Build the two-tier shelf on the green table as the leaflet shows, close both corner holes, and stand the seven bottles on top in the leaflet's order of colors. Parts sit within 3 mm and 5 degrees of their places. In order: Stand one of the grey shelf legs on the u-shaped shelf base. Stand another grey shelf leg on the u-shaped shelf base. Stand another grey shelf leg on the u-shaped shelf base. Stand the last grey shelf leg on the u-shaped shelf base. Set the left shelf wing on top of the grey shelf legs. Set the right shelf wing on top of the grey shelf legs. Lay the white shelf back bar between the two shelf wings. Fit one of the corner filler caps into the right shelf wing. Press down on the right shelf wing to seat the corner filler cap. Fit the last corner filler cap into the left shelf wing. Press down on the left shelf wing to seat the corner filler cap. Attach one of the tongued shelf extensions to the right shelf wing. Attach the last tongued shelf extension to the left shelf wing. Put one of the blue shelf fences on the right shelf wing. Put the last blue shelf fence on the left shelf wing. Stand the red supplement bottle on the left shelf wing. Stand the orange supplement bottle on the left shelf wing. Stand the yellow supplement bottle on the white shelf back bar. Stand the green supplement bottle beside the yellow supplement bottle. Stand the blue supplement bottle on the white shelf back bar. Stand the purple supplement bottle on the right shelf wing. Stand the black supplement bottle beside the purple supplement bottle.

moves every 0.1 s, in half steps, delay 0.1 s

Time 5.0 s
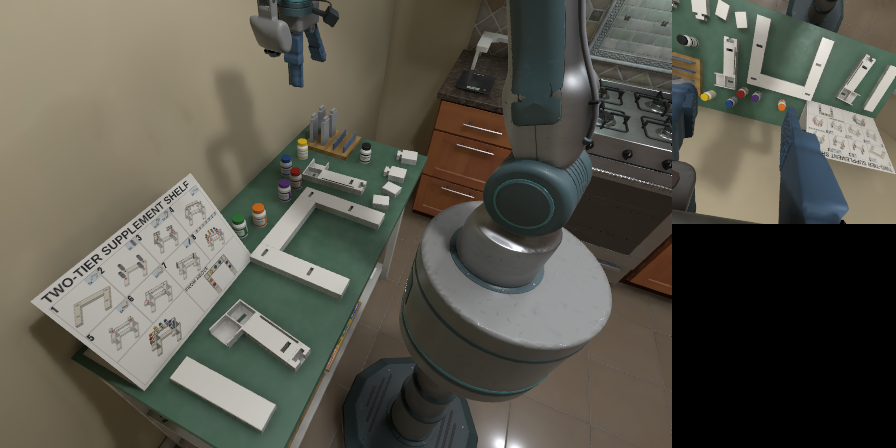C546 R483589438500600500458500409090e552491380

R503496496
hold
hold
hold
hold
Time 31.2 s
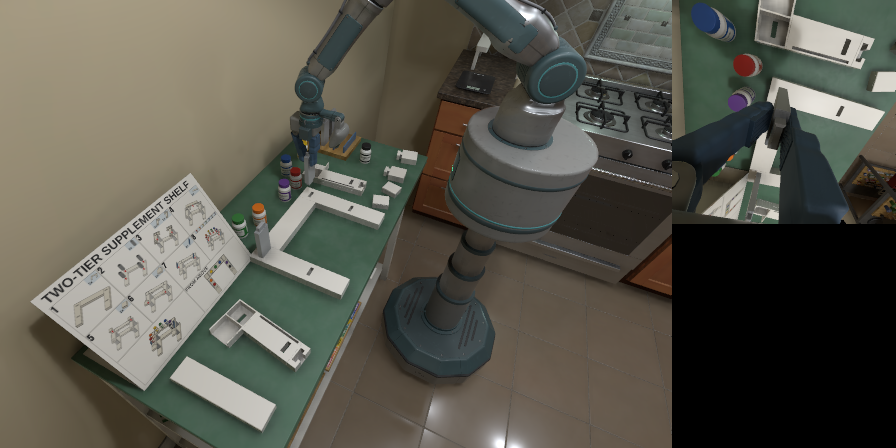C546 R489673475501600500591499459015e547533472

R505526497
hold
hold
hold
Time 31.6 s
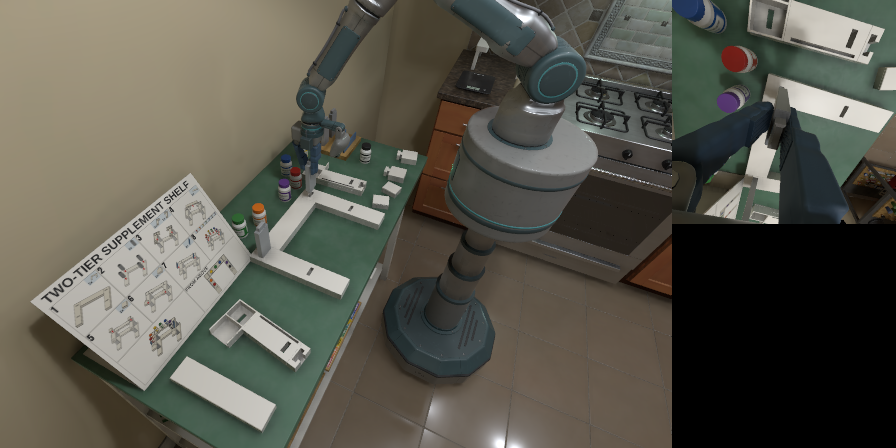C546 R490677475501600499591499459015e545535472

hold
hold
R504496505
hold
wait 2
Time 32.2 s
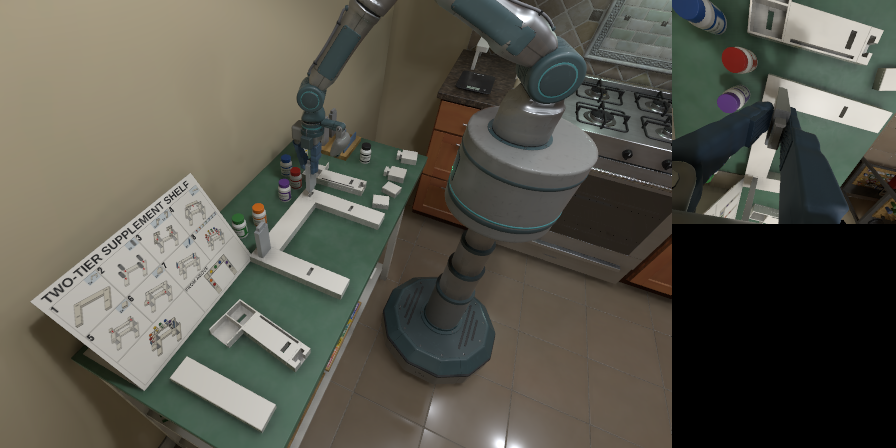C546 R490677475501600499591499459015e545535472

R503510503
R502520504
R502522504
R501516502
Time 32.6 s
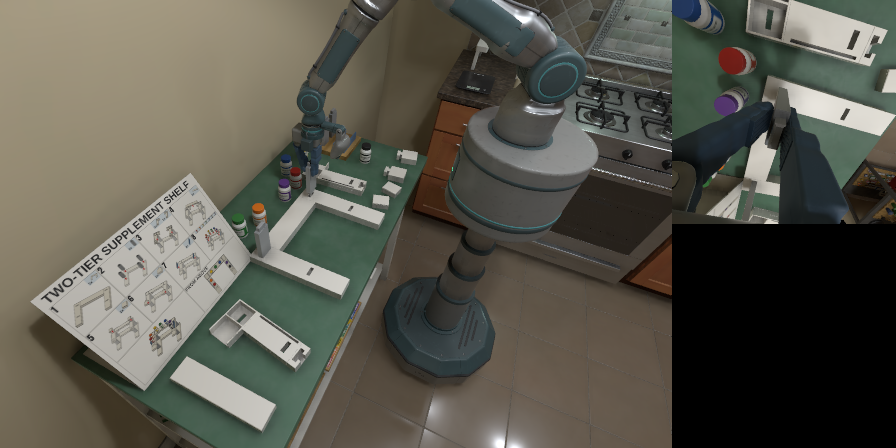C546 R490680476501600499591498459015e544538472

R503514501
R503514501
R503516501
R504518500
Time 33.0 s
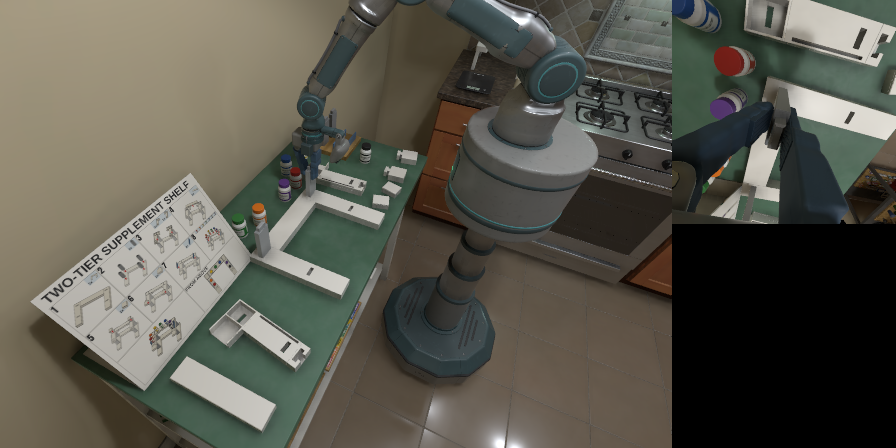C546 R490684476501600500591499459015e543541472

R504510500
R504502500
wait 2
R504500500500502500511
hold
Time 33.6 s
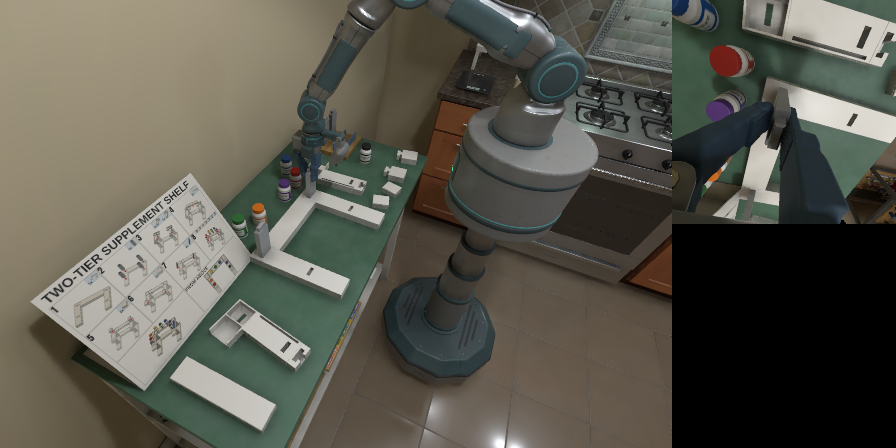C546 R490685476501600500591499459015e542542472

hold
hold
hold
hold
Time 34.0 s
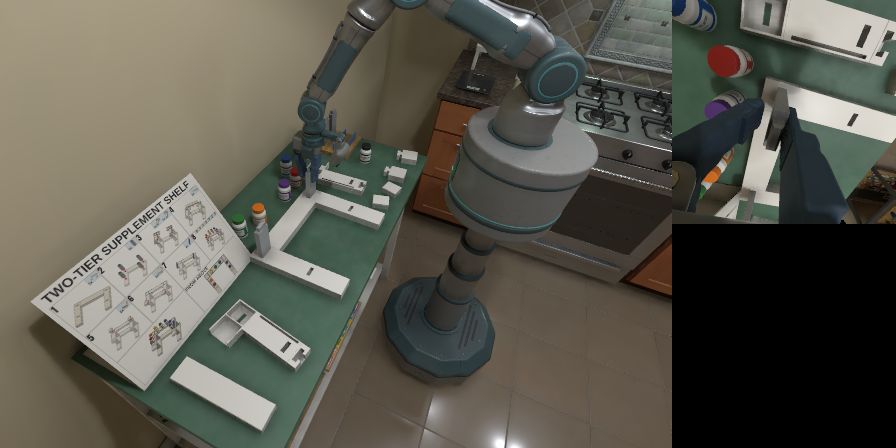C546 R490686476501600500591499458026e542542472

R503490501
R506480499500498500500
R506462499
R506440499
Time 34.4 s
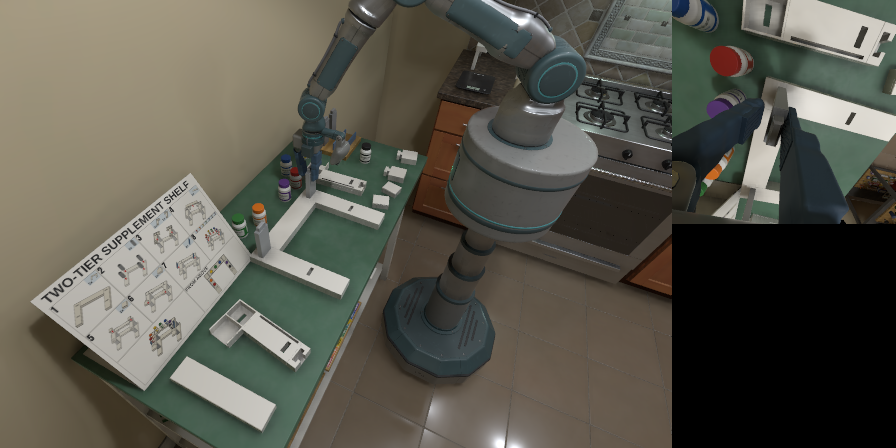C546 R490682476501600500591499459026e544539472

R504424509
R505414526
R509428553
R511454583
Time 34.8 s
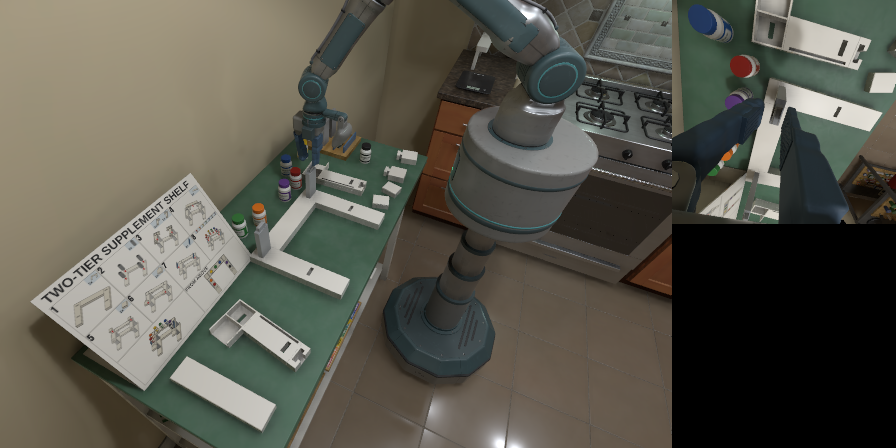C546 R491667481500600500591500459026e550528475

R514480603
R514490612
R516494612
R517494609
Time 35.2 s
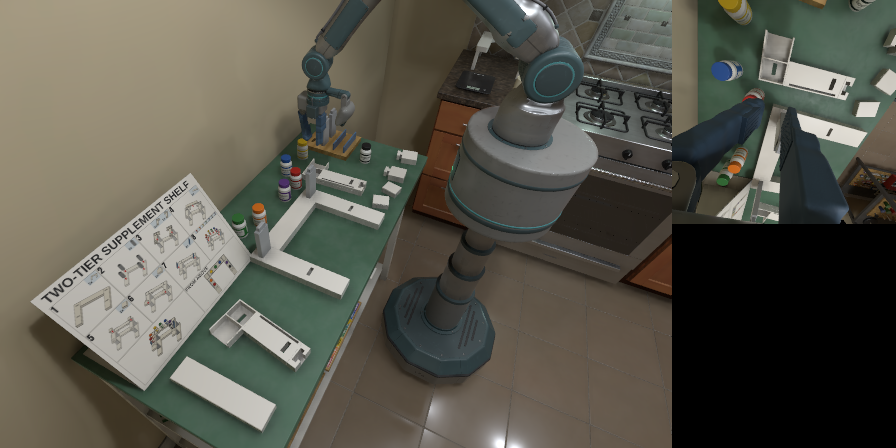C546 R493664502501600499591499459026e553527487

R514494608503500501500
R515494610
R515494610
R515494610
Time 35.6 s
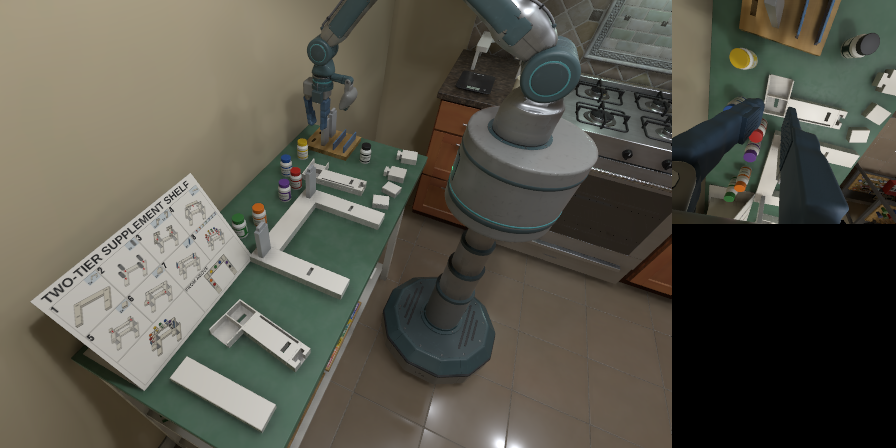C546 R496664525500600499591499459026e556529500

R515494610
R514494608
R515500601
R514508593
